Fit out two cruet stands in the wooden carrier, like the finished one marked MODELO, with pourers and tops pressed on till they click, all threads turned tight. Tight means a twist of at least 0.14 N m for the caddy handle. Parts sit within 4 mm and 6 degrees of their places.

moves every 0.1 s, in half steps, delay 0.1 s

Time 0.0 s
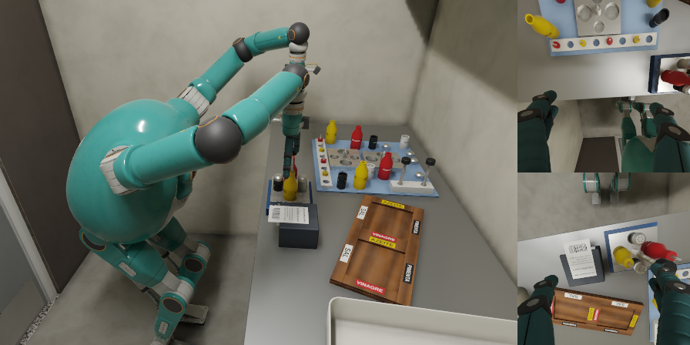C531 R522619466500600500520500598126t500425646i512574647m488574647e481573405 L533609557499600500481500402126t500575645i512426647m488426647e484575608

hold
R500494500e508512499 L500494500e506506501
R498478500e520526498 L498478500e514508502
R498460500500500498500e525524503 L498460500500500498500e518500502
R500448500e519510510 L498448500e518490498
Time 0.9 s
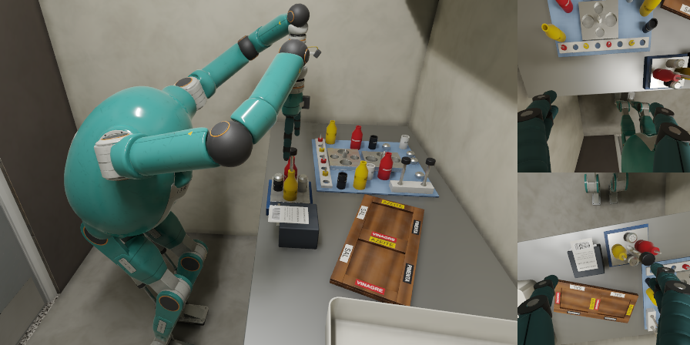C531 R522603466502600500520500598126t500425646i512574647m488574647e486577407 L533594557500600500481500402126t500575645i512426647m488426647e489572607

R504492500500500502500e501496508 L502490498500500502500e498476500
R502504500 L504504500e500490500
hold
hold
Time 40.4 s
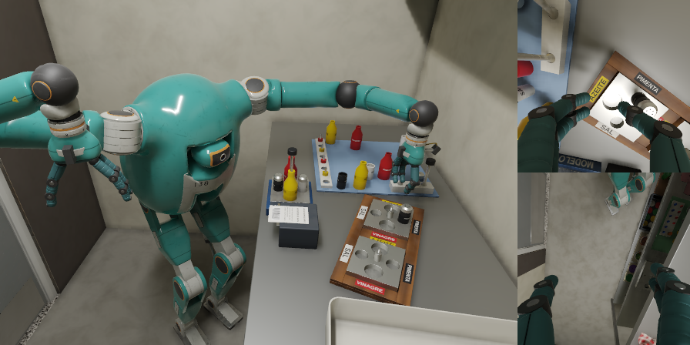C531 R413601396500600499598500521126t500425646i512574647m488574647e345570414 L612646476499600504510504401039t500529645i512473646m488473647e577595537

L504514532500498500500
L502512516
hold
L500502500
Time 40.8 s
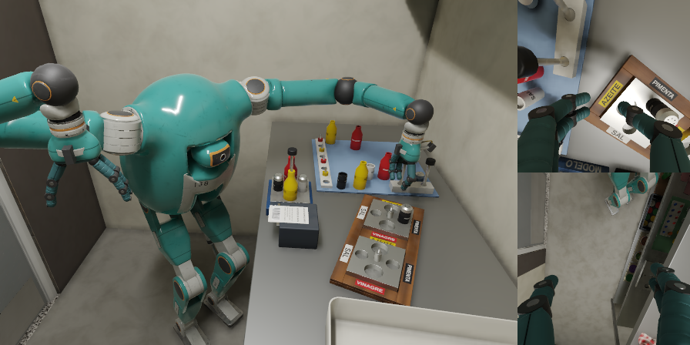C531 R413601396500600499598500521126t500425646i512574647m488574647e345570414 L613648482499600504512504401039t500529645i512473646m488473647e577595545

hold
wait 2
B498501498
B491507489
B482516477
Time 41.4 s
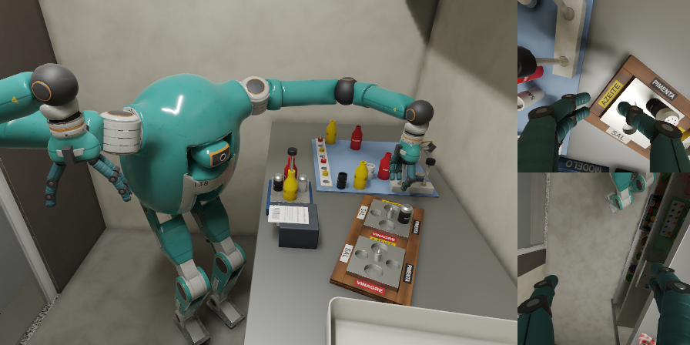C531 R413602397500600499598500520126t500425646i512574647m488574647e345570414 L612648482499600504511504401039t500529645i512473646m488473647e577595545

B473524466
B468530459
B466531456
B468529458
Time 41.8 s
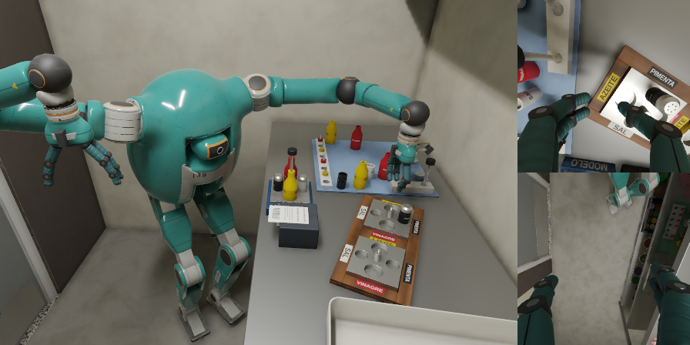C531 R401601417500600499600500510126t500425646i512574647m488574647e337570437 L608648480499600504501504400039t500529645i512473646m488473647e579595546

B473525464
B481518474
B490509487
B493504491
